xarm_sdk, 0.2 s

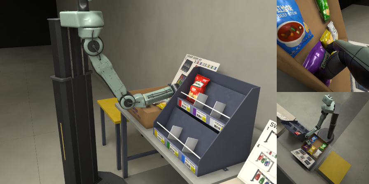R 360 554 792, 29 38 -88, -85 52 -6, 70, tips 20 14 149, 30 104 150, 8 103 149, -13 48 75. Base. Camera 1146 -1014 1562, -56 76 -33, 81 59 -1
arm.set_servo_cartesian([359.9, 553.9, 791.6, -175.9, 28.1, -119.1])
arm.set_gripper_position(520)
arm.move_thumb(19.8, 14.0, 149.0)
arm.move_index(30.4, 104.2, 150.1)
arm.move_middle(8.1, 103.1, 149.5)
arm.move_ring(-13.1, 48.2, 74.6)
base.move(0.0, 0.0, 0.0)

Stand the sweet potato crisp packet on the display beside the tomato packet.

arm.set_servo_cartesian([355.8, 553.9, 830.6, -175.6, 29.1, -118.5])
arm.set_gripper_position(484)
arm.move_thumb(19.9, 15.0, 149.0)
arm.move_index(30.4, 101.3, 150.1)
arm.move_middle(8.1, 99.9, 149.1)
arm.move_ring(-13.1, 48.2, 71.6)
base.move(-0.1, 0.0, 0.0)
